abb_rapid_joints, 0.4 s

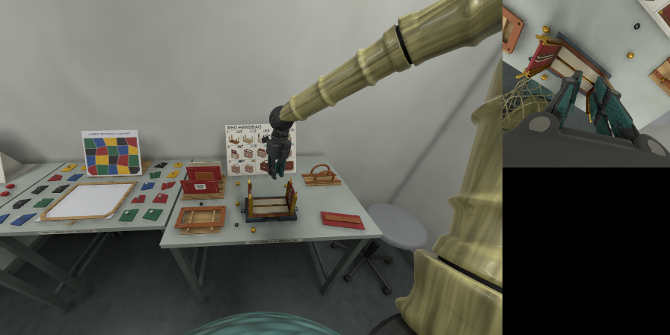R joints 153 29 16 116 -44 -51 24, 651 -270 209, 0 0 -100, 17 -99 -1, 24. Torso joints 605. Base. Camera 135 -23 648, 78 -21 -60, -26 -97 0
MoveAbsJ [152.6,28.9,15.9,116.0,-43.7,-50.7,23.6], vmax, fine, tool0;
g_MoveTo 24.2;
Set_torso [604.8];
Set_base [0.0,0.0,0.0];

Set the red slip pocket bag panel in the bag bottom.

MoveAbsJ [142.8,24.9,26.5,106.7,-43.6,-54.4,12.5], vmax, fine, tool0;
g_MoveTo 24.7;
Set_base [0.1,0.0,0.0];
